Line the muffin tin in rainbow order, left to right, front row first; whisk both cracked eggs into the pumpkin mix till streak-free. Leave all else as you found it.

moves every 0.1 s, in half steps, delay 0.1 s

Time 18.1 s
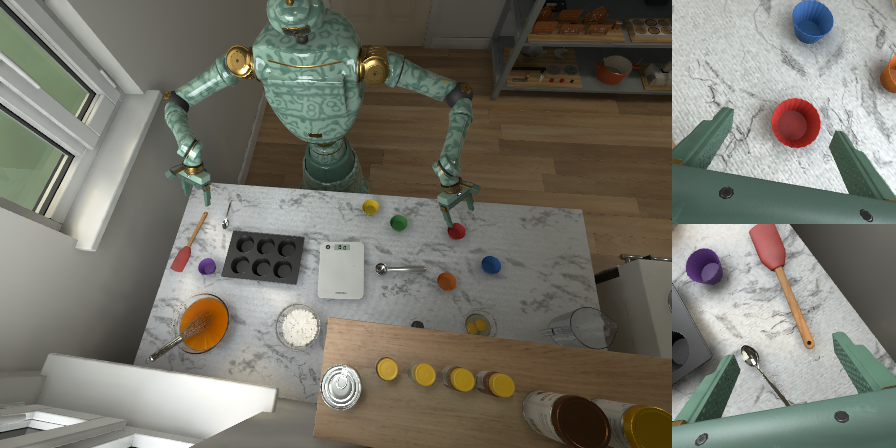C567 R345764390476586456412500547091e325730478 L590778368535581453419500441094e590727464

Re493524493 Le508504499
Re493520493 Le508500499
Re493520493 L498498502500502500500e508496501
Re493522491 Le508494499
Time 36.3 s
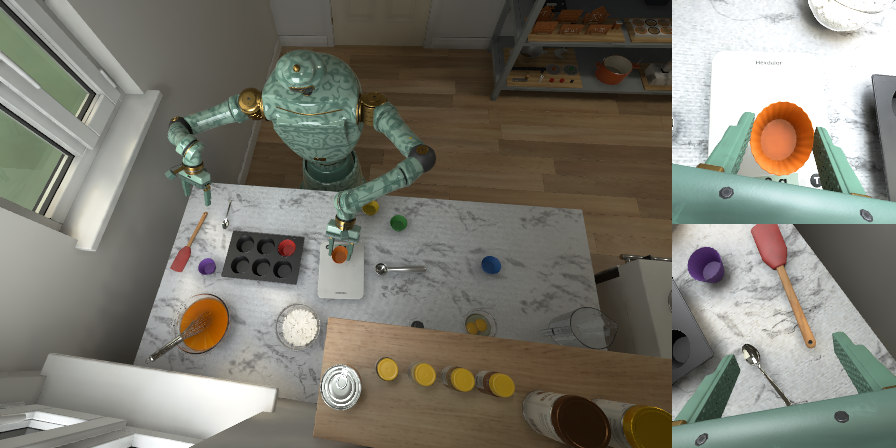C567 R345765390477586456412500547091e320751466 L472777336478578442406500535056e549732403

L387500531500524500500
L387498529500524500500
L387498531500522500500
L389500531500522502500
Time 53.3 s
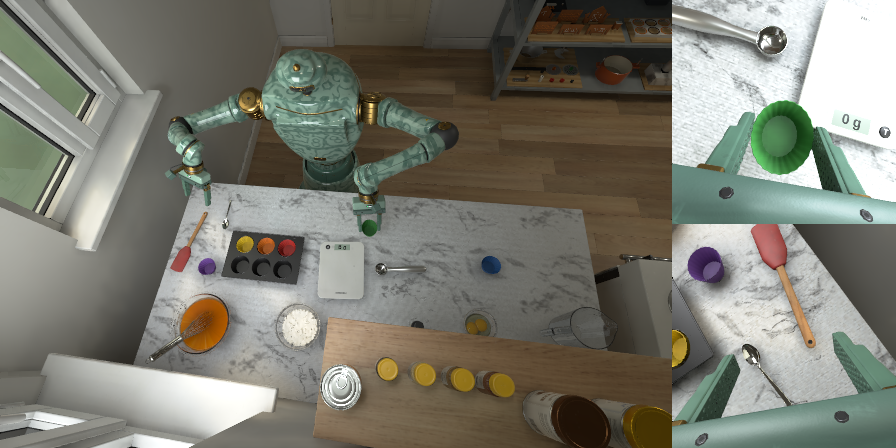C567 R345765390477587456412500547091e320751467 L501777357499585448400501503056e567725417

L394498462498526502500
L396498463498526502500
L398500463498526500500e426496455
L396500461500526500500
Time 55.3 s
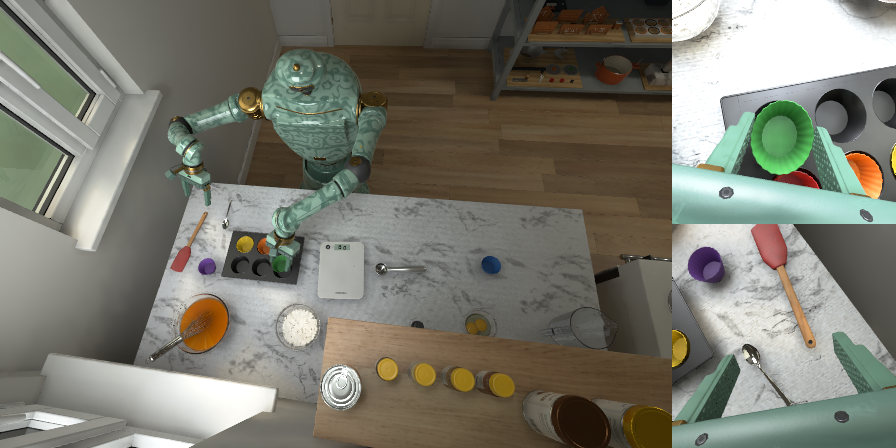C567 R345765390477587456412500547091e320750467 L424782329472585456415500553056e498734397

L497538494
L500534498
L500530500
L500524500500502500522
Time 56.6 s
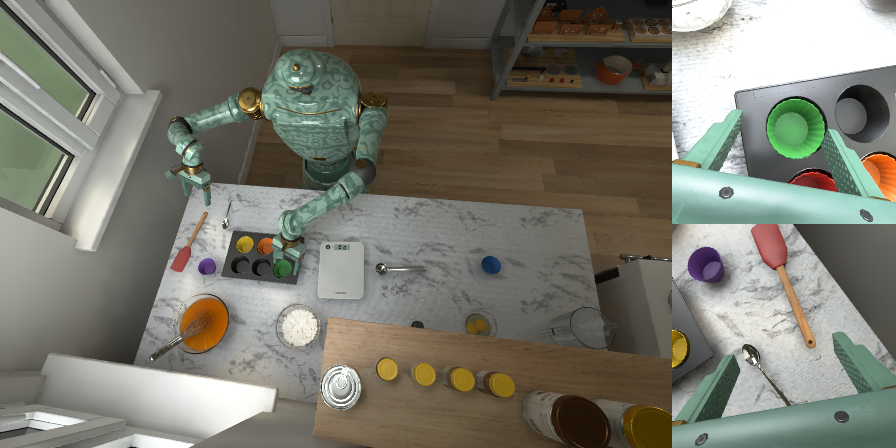C567 R345765390477587456411500547091e320751467 L433782328474585454414500550078e509732395

L609476504498480500503
L616490505498478500500
L618496505498478498500
L616500505498478498500
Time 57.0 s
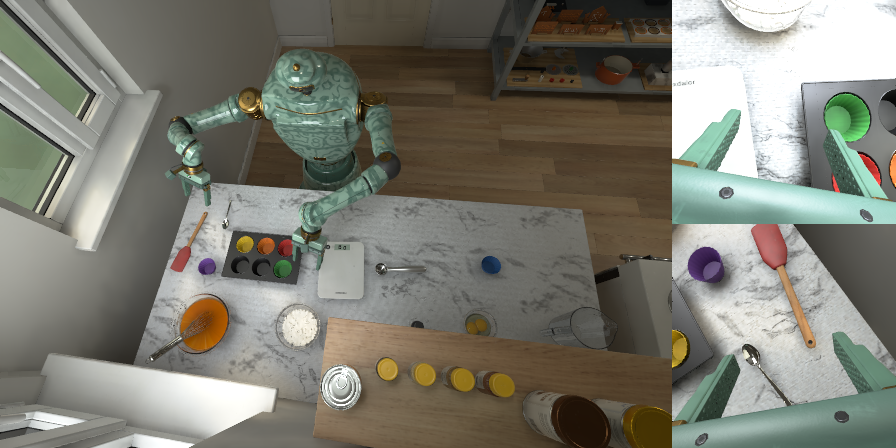C567 R345765390477587456411500547091e320751467 L455777329480584449407501538081e530728397

L616500505498476498500
L616500505498476500500
L618500505498476500503
L616500505498476498500
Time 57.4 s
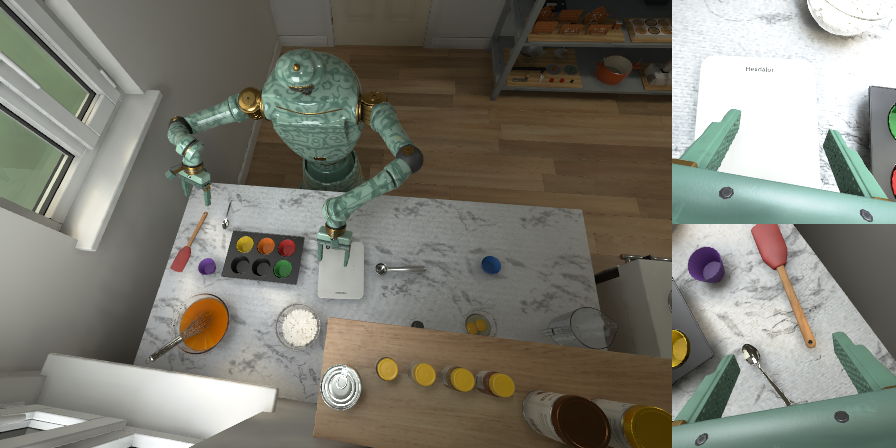C567 R345765390477587456411500547091e320751467 L479777330489582445402501522082e547728403

L616500505496476499500e565492536
L614500505496476501500e566498540
L616498505498476500500
L614498505498478498500
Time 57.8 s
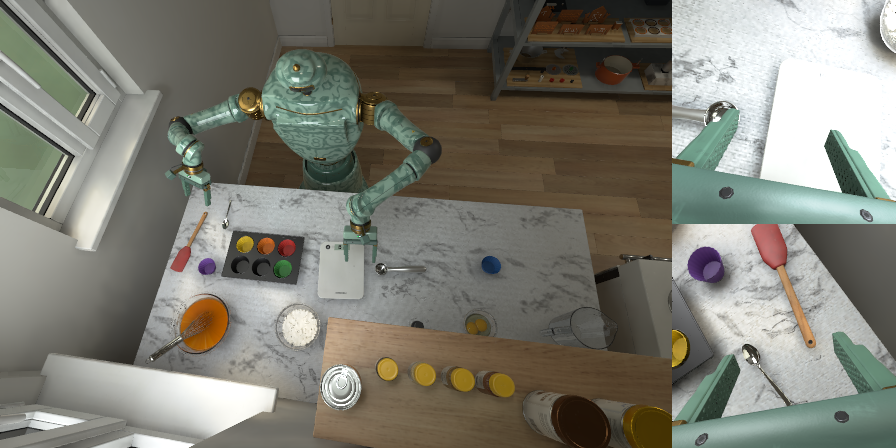C567 R345765390477587456411500547091e320751467 L503777330498581441400502505084e561728411

L614498505498478498503
L616500507496476501500
L616498505496476501503
L614498507496476499500
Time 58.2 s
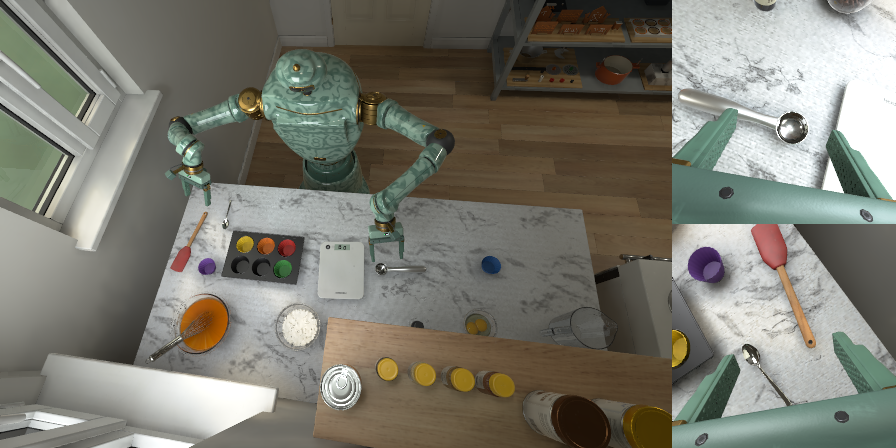C567 R345765390477587456411500547091e320751467 L527777331508580440401502488088e572731420

L614498507498476498500e535508538
L614500507498476498500e531504538
L614500505496476501500
L614498507496478501500
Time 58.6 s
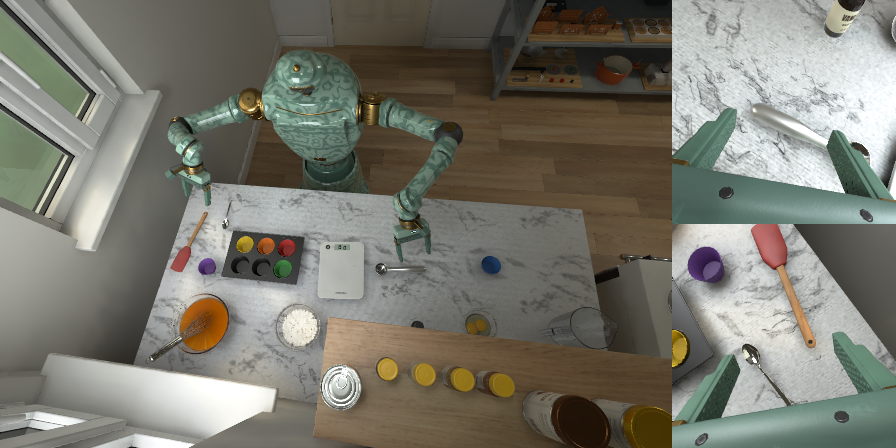C567 R345765390477587456412500547091e320751467 L551777332519578441404502472088e579732428

L614500507498478500503
L614500507498478498500
L614502507496478499500
L614504507496480499500
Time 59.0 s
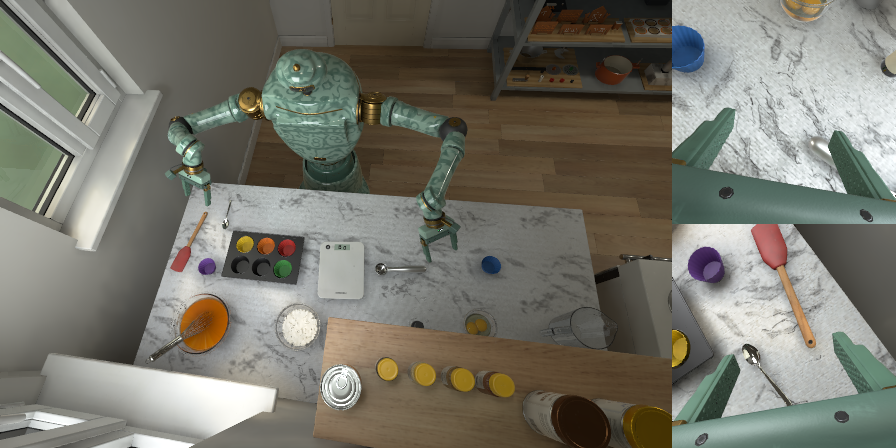C567 R345765390477587456412500547091e320751467 L574777333528577443410501457091e583736435

L612508507498484500500
L612510507498486500500
L604512506498488498500
L586512507498490498500
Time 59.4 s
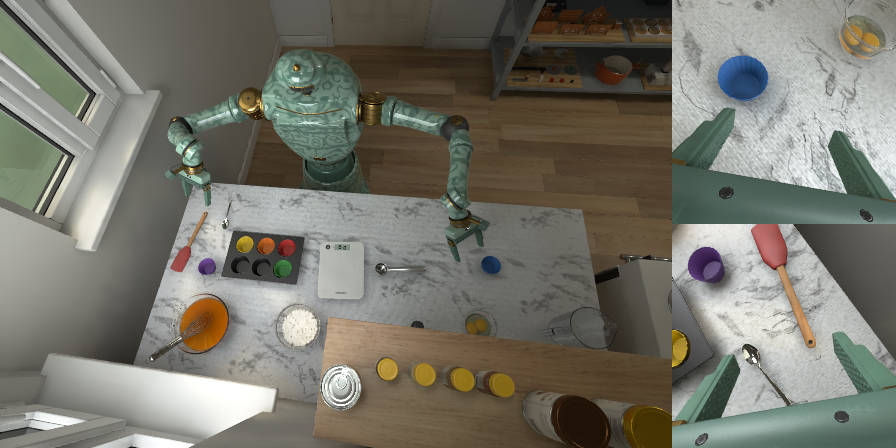C567 R345765390477587456412500547091e320751467 L598779335534576445415500447091e585739438

L561508504
L533502502498496500500
hold
hold
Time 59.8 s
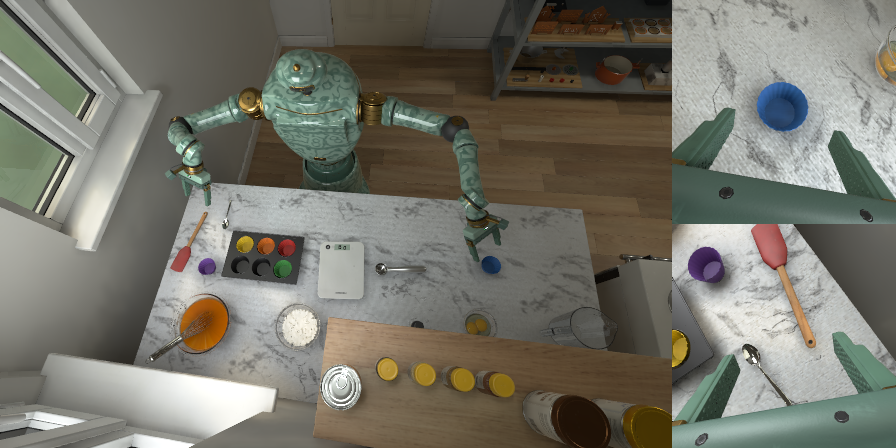C567 R345765390477587456412500547091e320751467 L609781335537576446417499444091e586739438

hold
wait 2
L498500502
hold
L498498502
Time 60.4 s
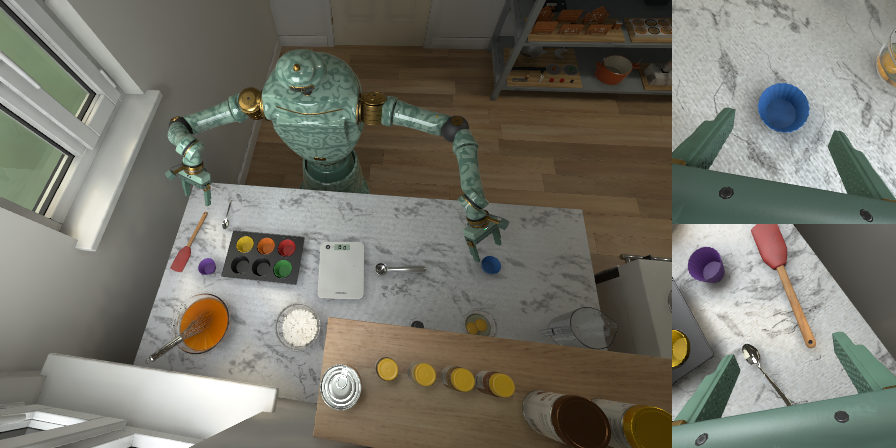C567 R345765390477587456412500547091e320751467 L609781335537576446418499443091e586739438

hold
L500498500
L502502498
L508514487
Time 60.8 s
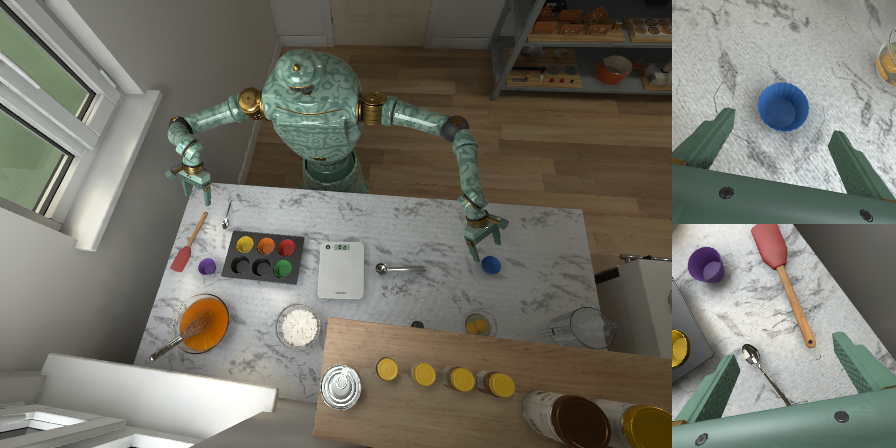C567 R345765390477587456412500547091e320751467 L609781335537576446418499443091e586739438

L517528476e486496470
L526542464
L527544460
L522542469
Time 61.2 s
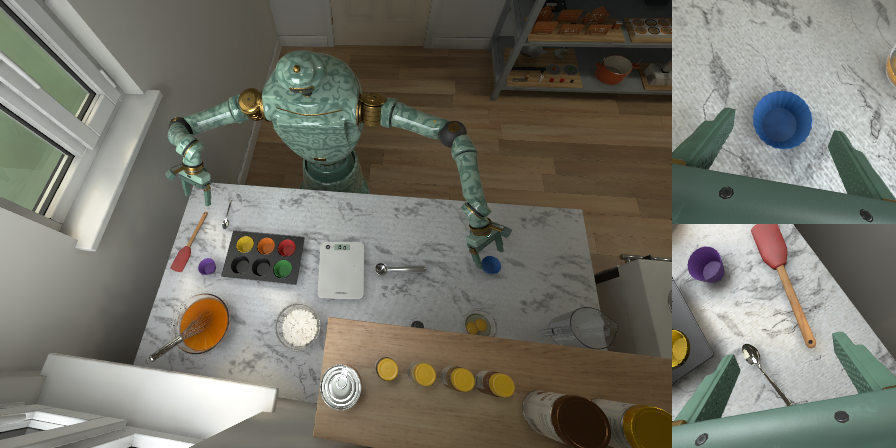C567 R345765390477587456412500547091e320751466 L613789328537576446418500443091e581740430

L515532480
L509518491
hold
hold
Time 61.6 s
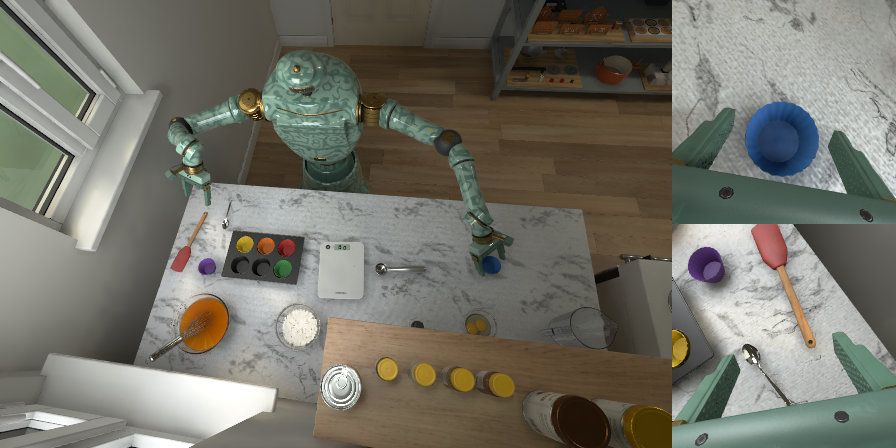C567 R345765390477587456412500547091e320751466 L615794326537576446417500444091e578742426

L500498502500500498463
hold
hold
hold
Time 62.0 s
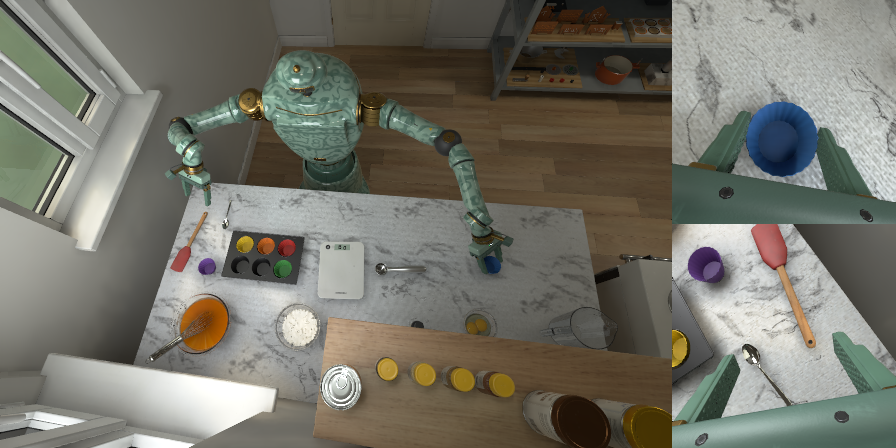C567 R345765390477587456412500547091e320751466 L615793326537575446417500444058e579742426

L498494500
L486474500500502502500
L468450502500504502500
L442432504500508500500
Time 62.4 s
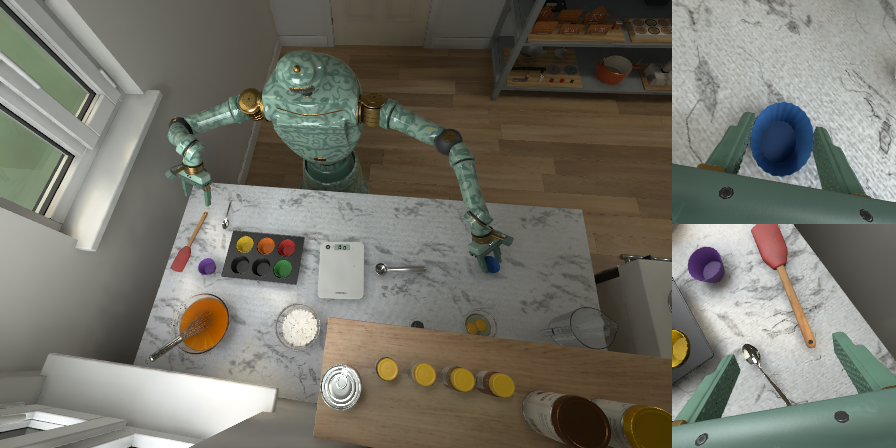C567 R345765390477587456412500547091e320751466 L612788326536576445417500445056e579740427

L420432503500510500500
L403448501500514500500
L391468502500518500500
L385484503500520500500
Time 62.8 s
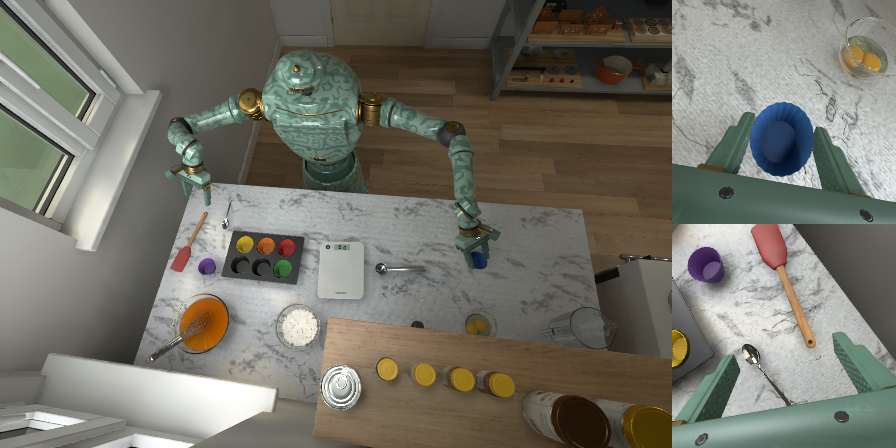C567 R345765390477587456412500547091e320751466 L593778326531575442412500453056e581736431

L383494501500522500500
L381498502500522500500e493486491
L381500504500522500500
L381498504500524500500
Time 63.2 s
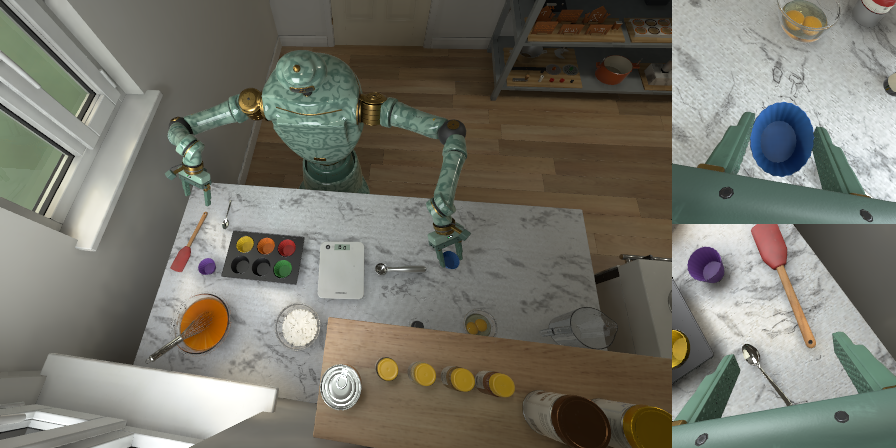C567 R345765390477587456412500547091e320751467 L569777326522575438406500467056e580734430

L383502503502524502500
L383500501500522502500
L381500504500522500500
L381498504500524500500e471486467
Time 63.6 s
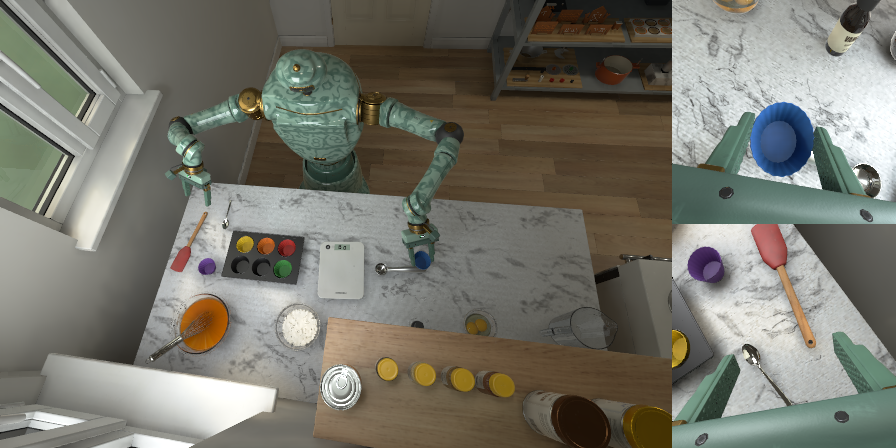C567 R345765390477587456412500547091e320751467 L544777327512575435402500482056e576733425

L383498503500524500500e467482466
L383498503500522500500
L384498505500522502500
L384498505500522502500
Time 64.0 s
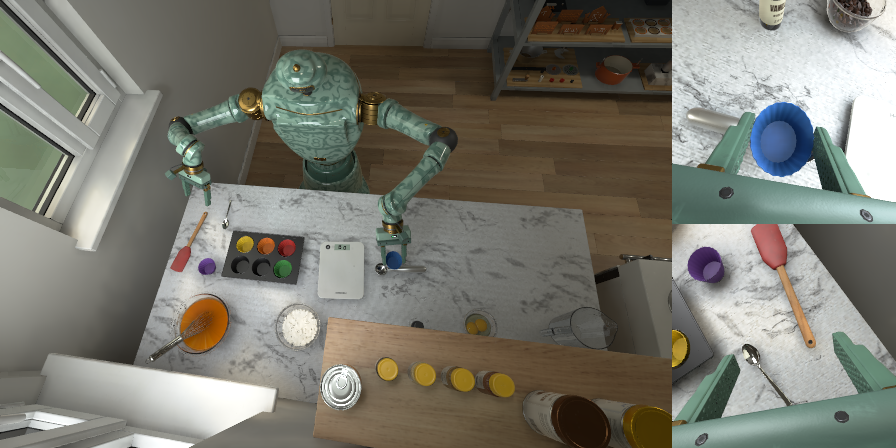C567 R345765390477587456412500547091e320751466 L520777328501575434400500498056e569730417

L383498503500524500500
L383498503500524500500
L384498505500522500500e445488463
L386498505500522500500
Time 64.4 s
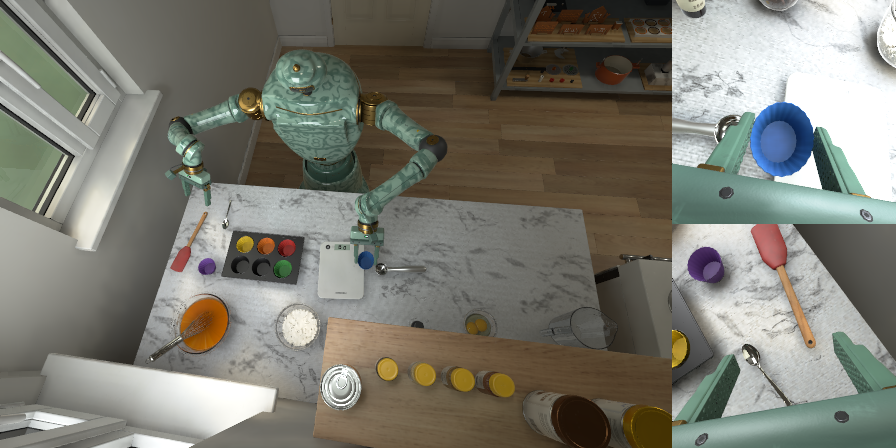C567 R345765390477587456412500547091e320751466 L496777328491576435401500515056e558728409

L384498505500524500500
L384498505500524502500
L384498505498522502500
L386498505498522500500
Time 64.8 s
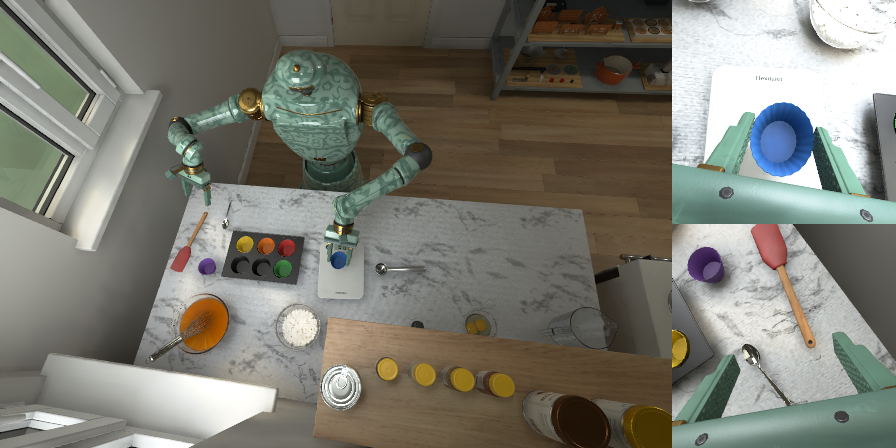C567 R345765390477587456412500547091e320751466 L471777329480576438405500531056e544728402

L384498507500522500500
L384498507500522500500e418498479
L384498507500522502500
L386500505498520500500
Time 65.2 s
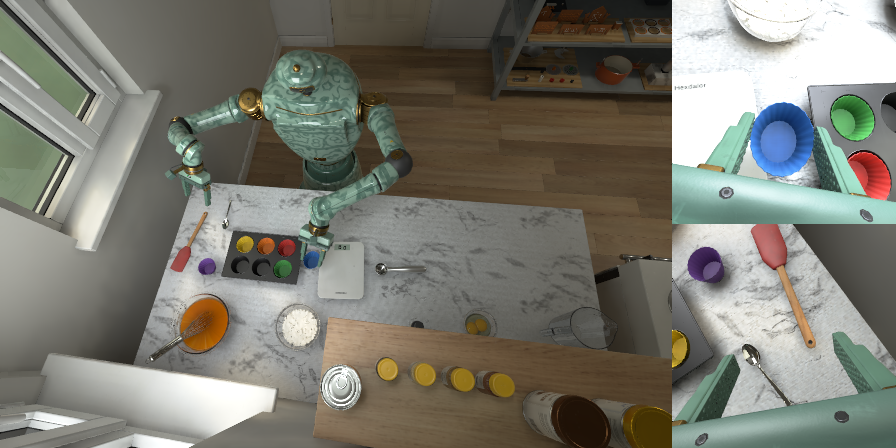C567 R345765390477587456412500547091e320751466 L447777330470576442411500545056e527728397

L386502505498520500500
L386504505498518500500
L388506507500516502500
L388510505500514502500
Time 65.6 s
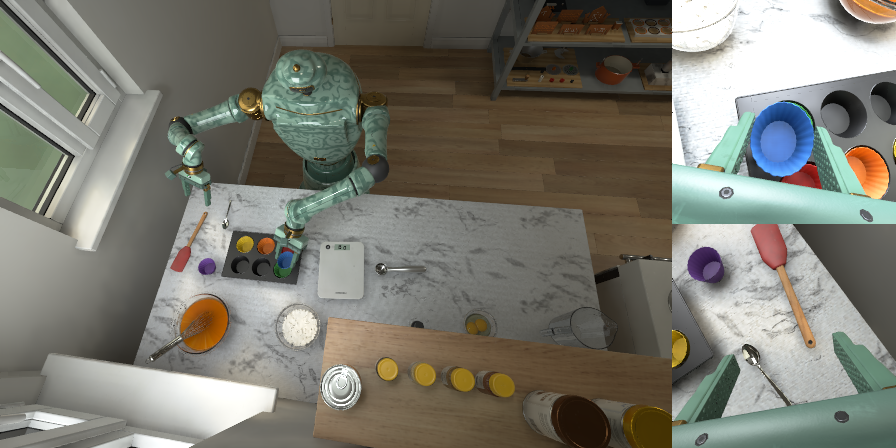C567 R345765390477587456412500547091e320751466 L423778331463576446417500556056e508732395

L392514504498512500500
L414514503498508500500
L438510504498506500500
L470502500
